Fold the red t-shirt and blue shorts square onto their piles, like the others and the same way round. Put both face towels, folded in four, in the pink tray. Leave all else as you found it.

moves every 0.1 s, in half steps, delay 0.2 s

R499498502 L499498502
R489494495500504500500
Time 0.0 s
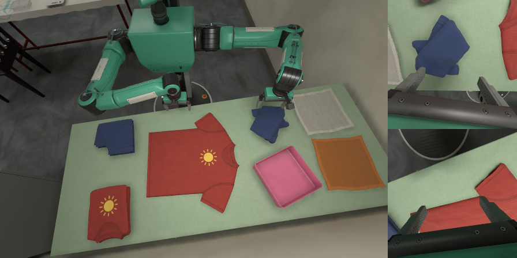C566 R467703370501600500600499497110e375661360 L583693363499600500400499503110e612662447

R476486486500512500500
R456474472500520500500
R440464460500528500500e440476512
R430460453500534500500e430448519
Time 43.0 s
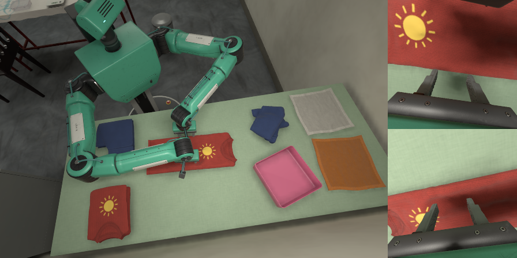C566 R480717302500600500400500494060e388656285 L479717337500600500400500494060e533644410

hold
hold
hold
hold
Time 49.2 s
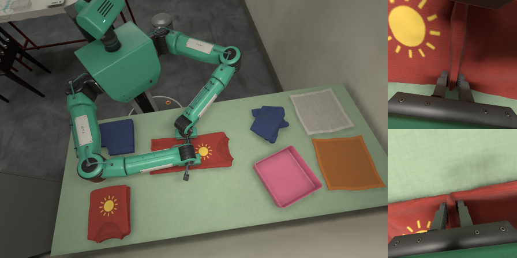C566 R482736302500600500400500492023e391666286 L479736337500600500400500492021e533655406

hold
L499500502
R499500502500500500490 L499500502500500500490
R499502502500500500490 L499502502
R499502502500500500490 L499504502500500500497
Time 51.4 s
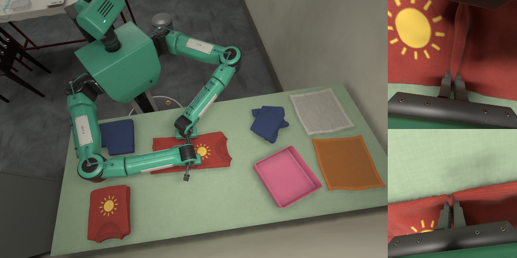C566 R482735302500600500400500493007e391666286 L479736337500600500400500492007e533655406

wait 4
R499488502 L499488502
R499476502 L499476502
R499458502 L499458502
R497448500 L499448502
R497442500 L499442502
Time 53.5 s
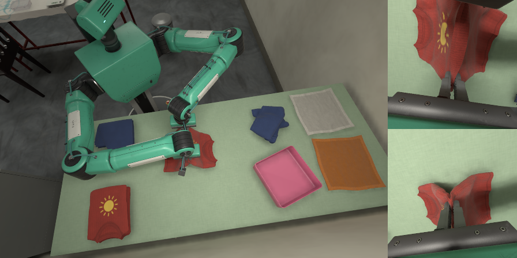C566 R482697302500600500400500493006e390648287 L479697337500600500400500492007e532636412

R499444502 L499444502
R499442502 L498442503e490472503
R498442503 L499442502
R499442502498500499500 L499442502
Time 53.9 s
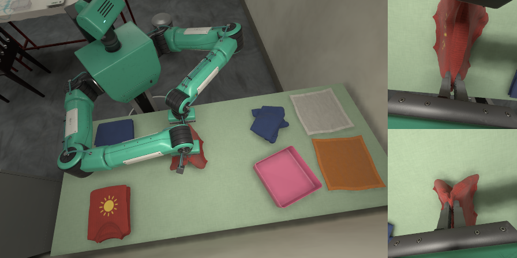C566 R482685302500600500400500493006e390643288 L479685337500600500400500492007e531631413

R499444502 L496444502500502500500
R499442502 L499444502
R499442502 L499444502
R499452502 L499452502
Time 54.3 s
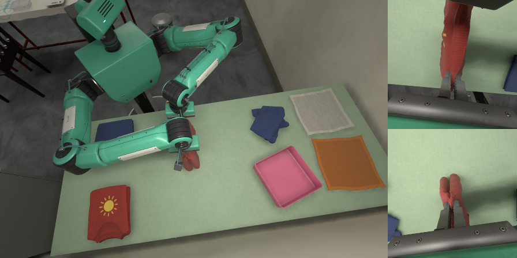C566 R482673302500600500400500492006e391637290 L479674337500600500400500493007e529625414

R499466502 L498466503e490482500
R499484502 L497482500e493488500
Le497498498
R497498500
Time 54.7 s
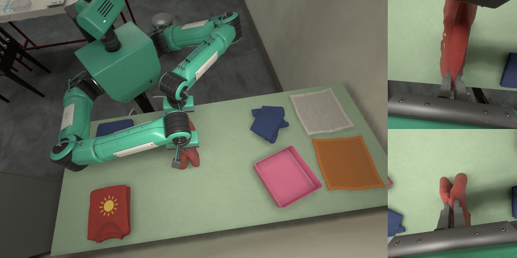C566 R482665302500600500400500492006e391632292 L479665337500600500400500493007e527621415

hold
hold
L498498503
hold
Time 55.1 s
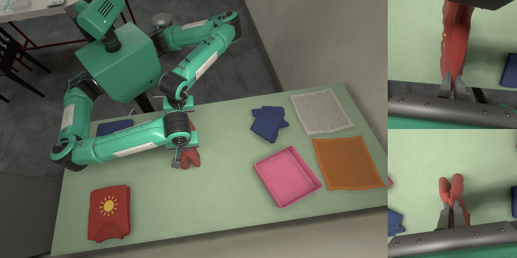C566 R482665302500600500400500492006e391632292 L479665336500600500400500493007e527620415

R499498502 L498498503
hold
hold
hold
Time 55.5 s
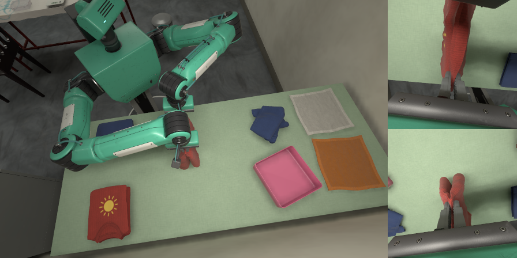C566 R482665302500600500400500492006e391632292 L479665337500600500400500493007e527620415

hold
hold
hold
hold
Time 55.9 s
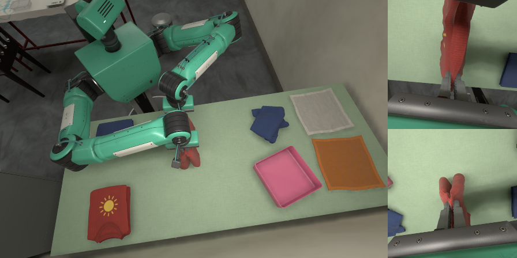C566 R482665302500600500400500492006e391632292 L479665337500600500400500493007e527620415

hold
hold
hold
hold
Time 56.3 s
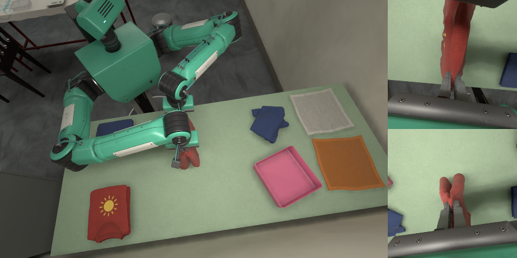C566 R482665302500600500400500492006e391632292 L479665337500600500400500493007e527620415

hold
B500500497
B500498488
B500496476
B500494463
B500493451
B500491440
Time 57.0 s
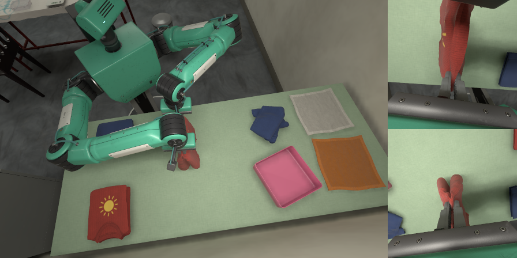C566 R477665299500600500400500496006e386632291 L475665334499600500400499496007e525620410

B499489431
B499488425
B499488423
B500488421
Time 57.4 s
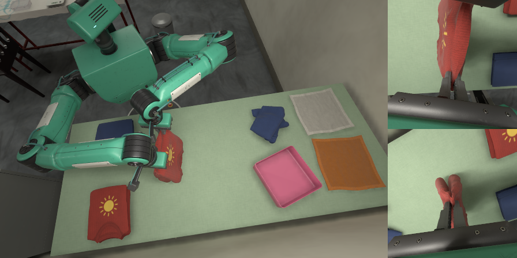C566 R451665283500600500401500512006e360632292 L455665318499600500401499513007e517620385

B499489422
B499489425
B499490432
B500490438
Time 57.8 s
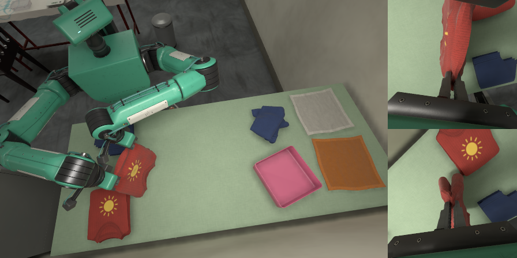C566 R411665270500600500406500535006e325632299 L423665303500600500406500535007e499620354

B500492449
B500494462
B500496474
B500498486
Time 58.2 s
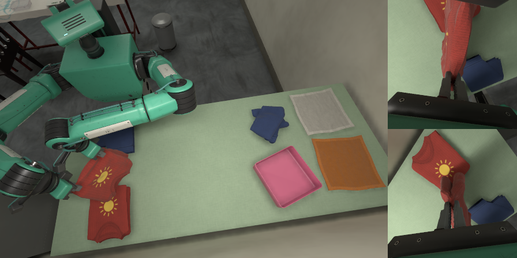C566 R378665267500600500414501551006e298632310 L395665297500600500414500551007e480620334

hold
hold
hold
hold
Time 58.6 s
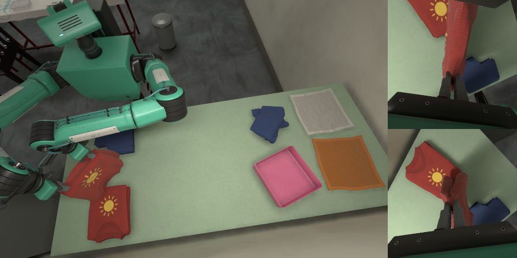C566 R369665267500600500417501555006e292632315 L388665296500600500417500555007e474620328

hold
hold
hold
hold
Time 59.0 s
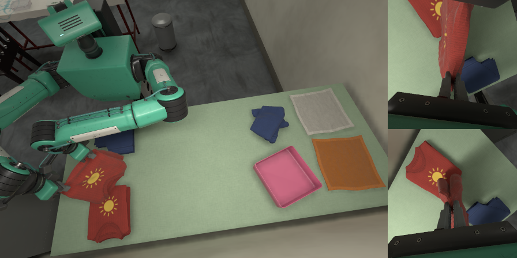C566 R369665267500600500417500555006e292632314 L388665296500600500417500555007e474620329

hold
hold
hold
hold
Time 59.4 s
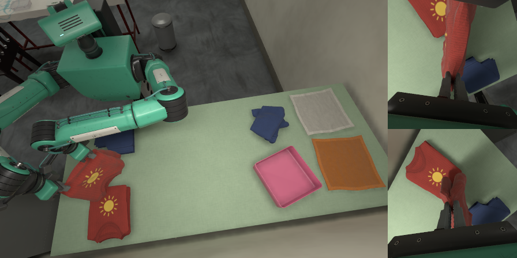C566 R369665267500600500417500555006e292632314 L388665296500600500417500555007e474620329

hold
hold
hold
hold
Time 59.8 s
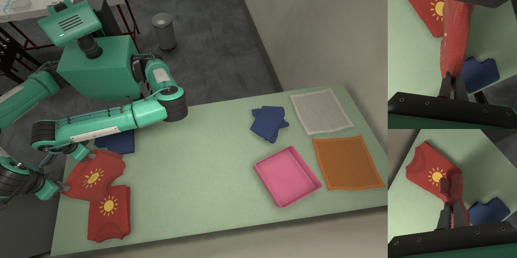C566 R369665267500600500417500555006e292632314 L388665296500600500417500555007e474620329

hold
hold
hold
hold
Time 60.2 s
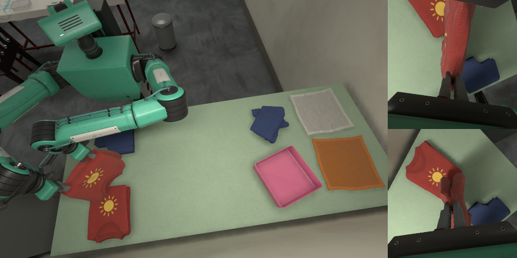C566 R369665267500600500417500555006e292632314 L388665296500600500417500555007e474620329

hold
R497496500498506499500 L501496491498506499500
R492496497497512498500 L505496479497512498500
R487494494493520495500 L507494466495520497500
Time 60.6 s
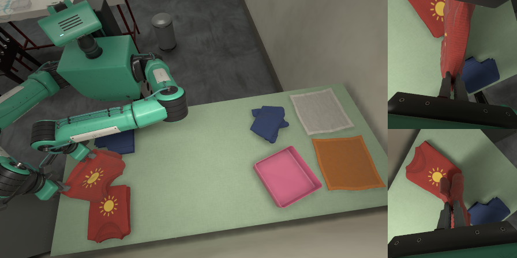C566 R369665267500600500417500555006e292632314 L388665296500600500417500555007e474620329

R485492490493524495500 L508494457493524495500
R485492487493526495500 L508492450492526494500
R485492482492528494500 L510492448491528496500
R488494482491528496500 L510492448491528496500e487502494
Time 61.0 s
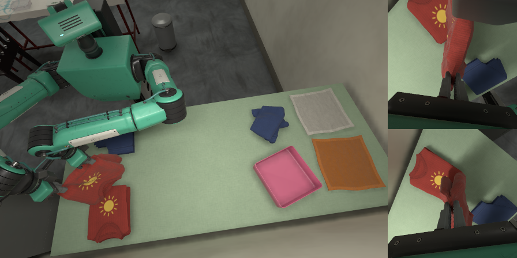C566 R367664265502600496424504565006e289632315 L390664289502600497424503565007e473622327

R489494480491528496500 L508494450489528495500
R491494479492528494500 L508494450490528493500
R488494475492528494500 L510494448492528494500
R491494471492528494500 L508494447492528494500
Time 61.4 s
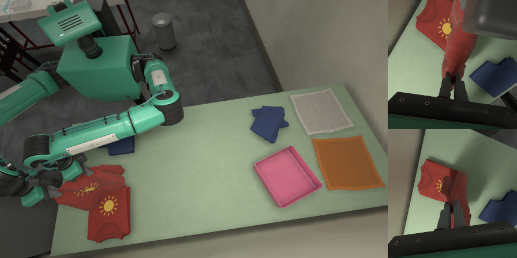C566 R365663261504599489439511578006e286631316 L392663278504599490439510579007e470622326

R493494471492526494500 L507496449491526496500
R495494472491526496500 L508496450491526496500
R496494471491528496500 L508494450491528496500e487506494
R497496469492528494500 L508496447491528496500e485504494
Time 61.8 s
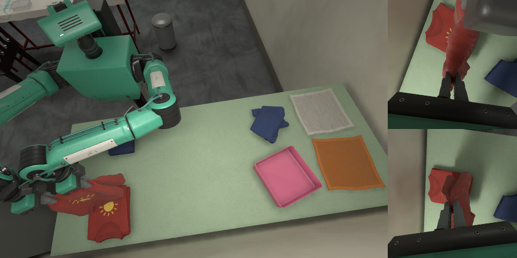C566 R362662255506598483456518588006e286631317 L393662267505598484456517588007e468624324

R496496468492526494500 L508496450492526494500
R497496466491526496500 L508496447489526495500
R499496467489524495500 L507496449489524495500
R501496464485516494500 L508498447483514496500
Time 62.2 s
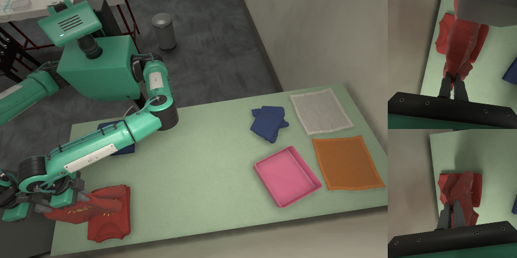C566 R362662248505597476475524594006e287631316 L395662255505597477475524594007e465625323

R501496460481506496500 L509498445481506496500
R502496455478500497500 L508496447478502497500
R504498452478500497500 L509496445477500498500e489502495
R507498449478500497500 L507498444475500497500
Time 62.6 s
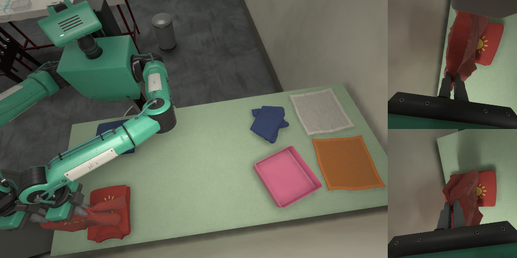C566 R361661239505594466487534593006e288631316 L397662244505594467486534593007e463627322

R509498445478500497500 L509498445476500496500
R510498441475500497500 L509498445478500497500
R511498439476500496500 L509498445478500497500
R514496439476500496500 L509498442475500497500
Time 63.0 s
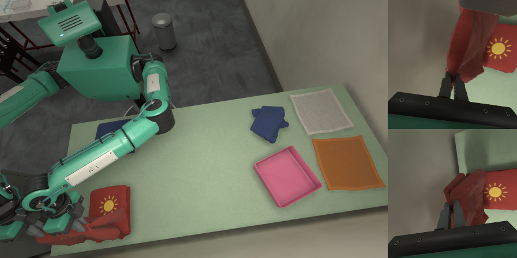C566 R363661228507587452487549587006e290632315 L399661231507587452488549586007e461627321

R514496439478500497500 L508498447477500498500e486510492
R511498449481500499500 L507498459482500497500
R510498465487500498500 L503496471487500498500
R504496483491500499500 L500498486491500499500
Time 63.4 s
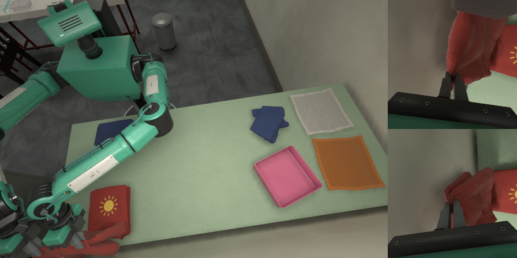C566 R365661214509578439489562578006e294635313 L401662219509578439489562578007e459629320

hold
hold
hold
hold
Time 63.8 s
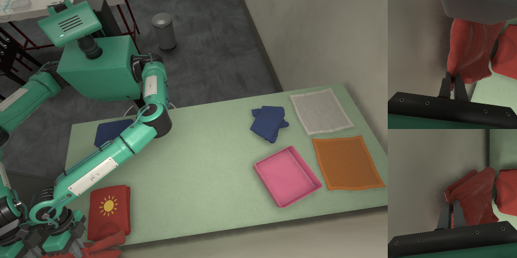C566 R366661209510574434489567574006e297636312 L401662215510574434489567574007e458630319

hold
hold
hold
hold
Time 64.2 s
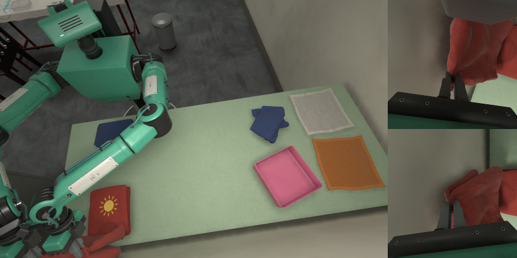C566 R366661209510574434489567573006e297636312 L401662215510574434489567574007e458630319

hold
hold
hold
hold
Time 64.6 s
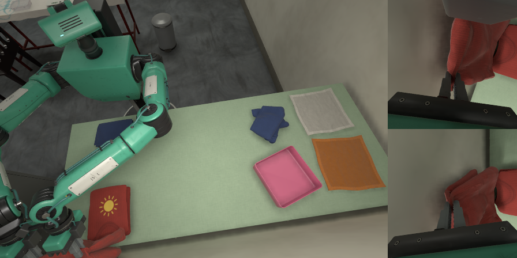C566 R366661209510574434489567574006e297636312 L401662215510574434489567574007e458630319

hold
hold
hold
hold
